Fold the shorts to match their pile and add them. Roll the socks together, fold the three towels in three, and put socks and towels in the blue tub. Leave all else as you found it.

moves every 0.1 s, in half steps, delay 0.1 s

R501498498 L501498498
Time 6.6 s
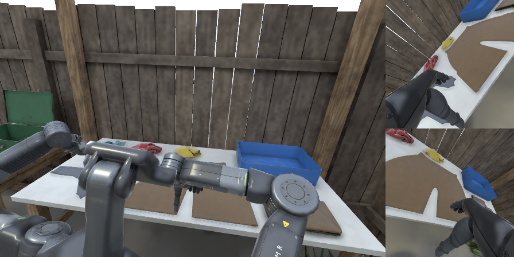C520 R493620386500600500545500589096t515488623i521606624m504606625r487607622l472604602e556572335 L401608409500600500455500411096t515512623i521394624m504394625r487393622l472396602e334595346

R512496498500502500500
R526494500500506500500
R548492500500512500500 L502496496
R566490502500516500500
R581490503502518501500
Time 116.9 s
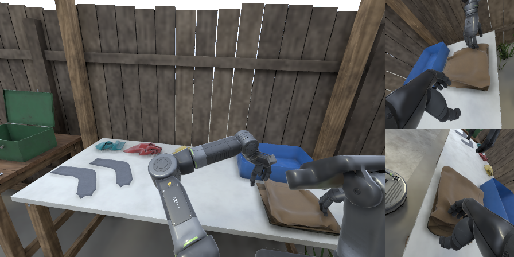C520 R650642393513599494411514543062t515508624i521585625m504585625r488586622l473588609e699607320 L570614410500600500416500446063t515492624i521414625m504414625r487414622l472410609e476585376

R496518488
R498512490
R499506491
R503502493
R506502492
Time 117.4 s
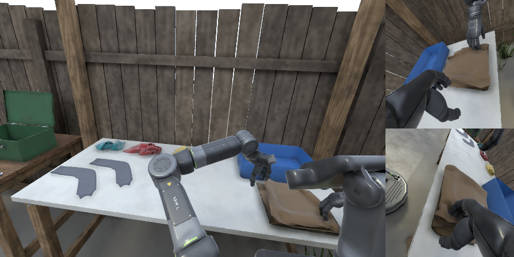C520 R650645391512599495411513543062t515508624i521586625m504586625r488586622l473588609e700608318 L570614410500600500416500446063t515492624i521414625m504414625r487414622l472410609e476585376

R508502490
R511502489i501499501
R513502490
R513502490
R512502492i500497500
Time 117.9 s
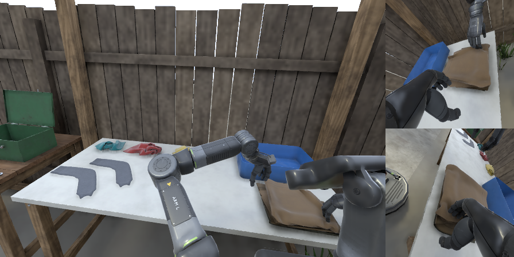C520 R652645389512599495411513543064t515508624i521588626m504586625r488586622l473588609e701608315 L570614410500600500416500446063t515492624i521414625m504414625r487414622l472410609e476585376

R512502492i500496500
Ri500495500
R506500496
Ri500495500m500499500
Ri500495500
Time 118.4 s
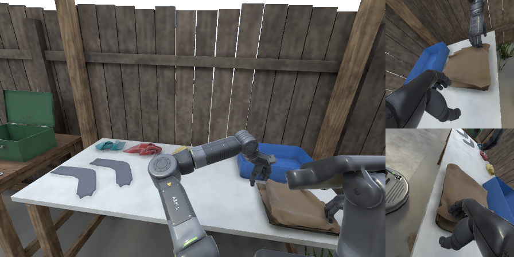C520 R654645388512599495410513543063t515508624i521587626m504586625r488586622l473588609e701608314 L570614410500600500416500446063t515492624i521414625m504414625r487414622l472410609e476585376

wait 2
Ri500496500m500499500
R501494498
R501482498e500488504
R501466498m500499500 Le500498500
R499450497
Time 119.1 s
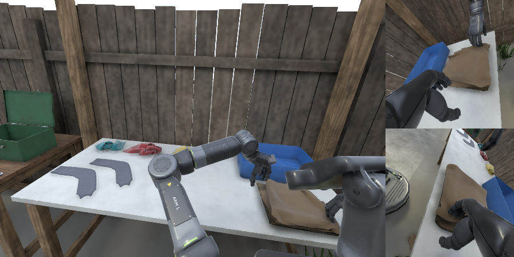C520 R654643388512599494411514543061t515508624i521583625m504585625r488586622l473588609e701607314 L570614410500600500416500446063t515492624i521414625m504414625r487414622l472410609e476585376

R498440499502506501500i500501500
R497438501503514503500i500503500m500501500
R498438506504524506500
R497438512506530507500i500502500
R497440518506532507500
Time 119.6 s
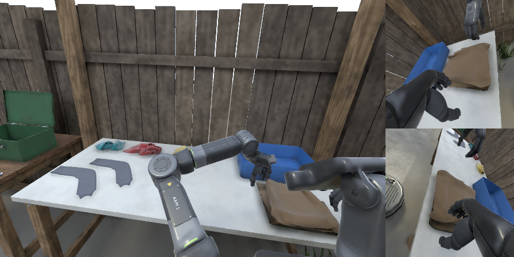C520 R654627390508600495417509556062t515508624i521585625m504586625r488586622l473588609e701604315 L570614410500600500416500446063t515492624i521414625m504414625r487414622l472410609e476584376

R494442524506532507500
R493446527506530507500
R494452530506530507500
R493460527506526507500
R495468522505520504500
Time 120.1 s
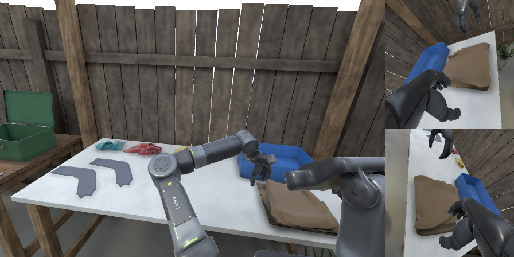C520 R653616396502600498433502574062t515508624i521585625m504586625r488586622l473588609e700601318 L570614410500600500416500446063t515492624i521414625m504414625r487414622l472410609e476584376

R496478514503512503500
R498490506502506501500
R497496501
hold
hold
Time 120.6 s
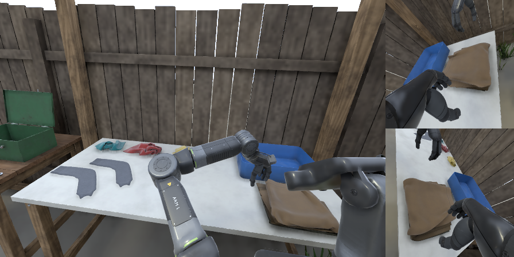C520 R653612399500600500439500579062t515508624i521585625m504586625r488586622l473588609e699600319 L570614410500600500416500446063t515492624i521414625m504414625r487414622l472410609e476584376

B500501500
B500505499
B499510497
B499516495
B498521494
B498526493
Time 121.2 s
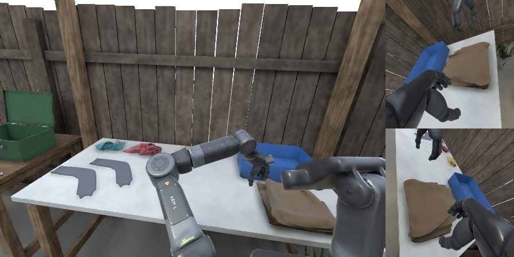C520 R650613399500600500440500580062t515508624i521585625m504586625r488586622l473588609e696600319 L568614410500600500415500447063t515492624i521414625m504414625r487414622l472410609e473584376

B498532492
B498537490
B498542488
B498546487
B497551486
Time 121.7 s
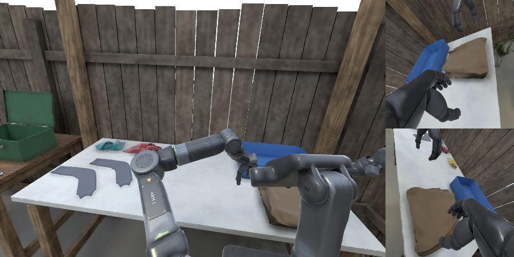C520 R635613397500600500443500582062t515508624i521585625m504586625r488586622l473588609e675599315 L553614411500600500413500450063t515492624i521414625m504414625r487414622l472410609e455584382

B497554486
B497558484
B497562483
B496565482
B496568482
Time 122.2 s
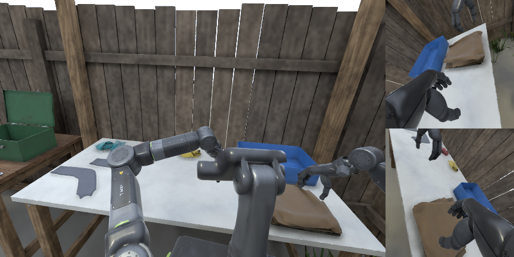C520 R611613395500600500447500585062t515508624i521585625m504586625r488586622l473588609e646600311 L531614414500600500411500455063t515492624i521414625m504414625r487414622l472410609e430584390

B497570481
B497573480
B496574479
B496576479
B496577479
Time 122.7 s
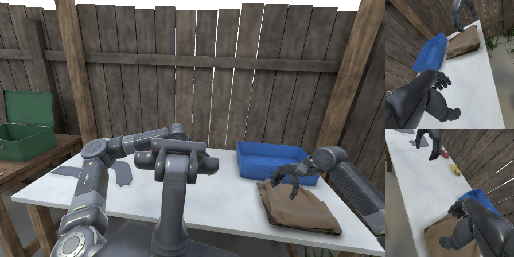C520 R582613395500600500454500589062t515508624i521585625m504586625r488586622l473588609e610600308 L503614419500600499408500461063t515492624i521414625m504414625r487414622l472410609e401584403

B496578479
B496578479
B497577479
B497577479
B496576479
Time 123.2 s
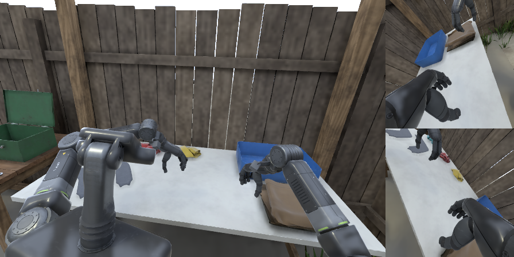C520 R553612396500600500460500592062t515508624i521585625m504586625r488586622l473588609e579600308 L476614426500600500405500468063t515492624i521414625m504414625r487414622l472410609e376584416

B496574480
B496573480
B497570481
B497569481
B497565482
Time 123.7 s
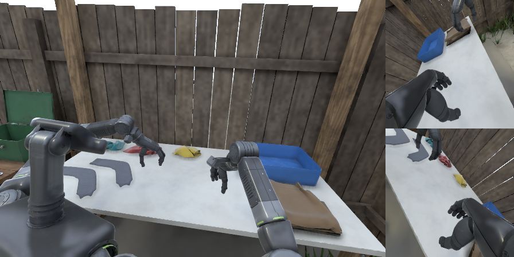C520 R520612401500600500468500595062t515508624i521585625m504586625r488586622l473588609e536600311 L446614437500600500403500476063t515492624i521414625m504414625r487414622l472410609e344584436

B496563482
B496559484
B497555485
B497551486
B498548487
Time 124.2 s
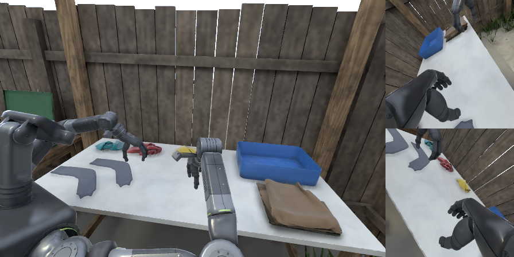C520 R496612405500600500473500596062t515508624i521585625m504586625r488586622l473588609e508600315 L424614446500600500402500481063t515492624i521414625m504414625r487414622l472410609e323584451

B498542489
B498538490
B498533491
B498527492
B498522494
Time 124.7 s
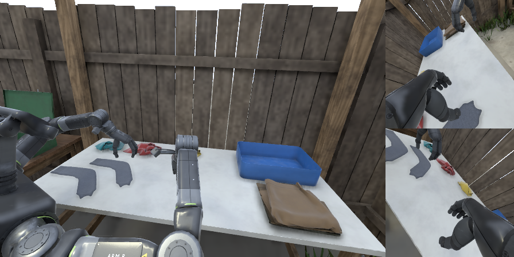C520 R481612410500600500477500597062t515508624i521585625m504586625r488586622l473588609e490600318 L410614453500600499401500485063t515492624i521414625m504414625r487414622l472410609e310584461

B499517495
B500512497
hold
hold
hold
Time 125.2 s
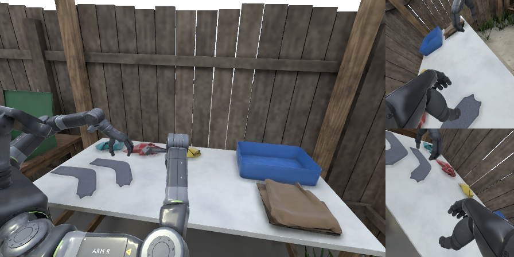C520 R476612412500600500478500598062t515508624i521585625m504586625r488586622l473588609e485600319 L406614456500600499401500486063t515492624i521414625m504414625r487414622l472410609e307584464

hold
hold
hold
R476498505t500504500i500497500m500497500r500497500l500496500 L476498505500498500500t500496500i500504500m500503500r500503500l501502500
R453498509t500505500i500495500m500495500r500495500l500494500 L455498509500494500500t500494500i500505500m500505500r500505500l501504500
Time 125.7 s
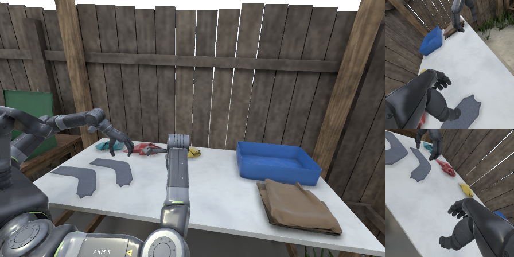C520 R477612411500600500478500598062t515508624i521585625m504586625r488586622l473588609e486600319 L407614455500600500401500486063t515492624i521414625m504414625r487414622l472410609e307584464

R427498513t500505500m500495500 L428498516500490500500i500505500m500505500r500505500l501503500
R411498517i500499500m500499500r500496500 L413500522500488500500t500496500i500502500m500501500r500504500l500502499
R398500520t501512499i500494500m500497500 L400502526500486500500t500488499i500506500m500503500r500502500l499501498
R391502522t500502500i500499500m500499500e498480542 L396502526500484500500t500498500i500501500m500501500l499496498e402514481
R394504521t500509499i500494499m500496499 L397504524500484500500t500491499i500506499m500504499l499500498
